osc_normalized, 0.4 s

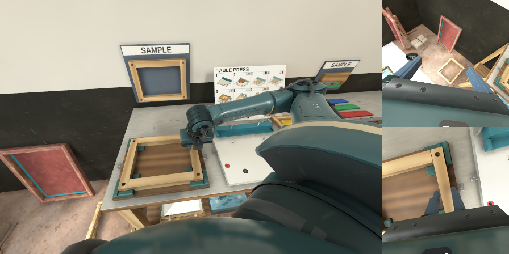R 378 -284 81, 29 -18 -94, -50 -87 1, 28. L 330 418 320, 75 11 -66, 7 -99 -9, 110. Base. Head -37 41. Camera 96 -51 505, 60 -45 -66, -60 -80 0

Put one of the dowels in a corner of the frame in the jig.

[0.278, -0.329, 0.114, 0.011, -0.018, 0.045, 0.49, 0.000, 0.000, 0.000, 0.000, 0.000, 0.000, -1.00, 0.000, 0.000, 0.000, 0.000, 0.000]
